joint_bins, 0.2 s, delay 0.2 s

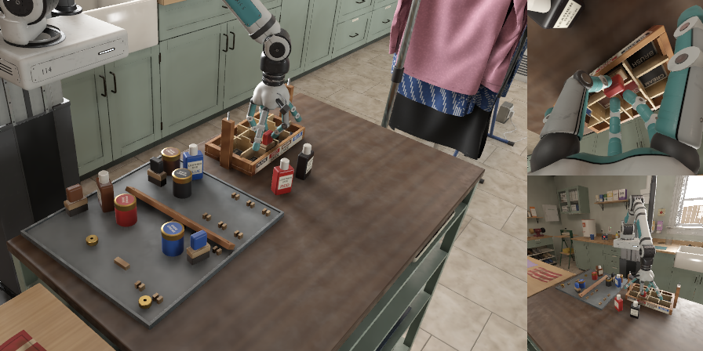R joints -35 50 86 0 44 -146, 562 346 969, 0 0 -100, -100 -1 0, 27, tips 0 -22 147, 106 -34 135, 12 17 146, -13 17 146, -107 -35 134. Torso joints 822. Base. Camera 1215 -725 1683, -43 70 -57, 82 57 9

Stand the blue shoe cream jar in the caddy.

140 109 139 129 137 125 88 128 123 128 128 128 128 131 131 128 125 131 128 127 128 126 128 128 128 128
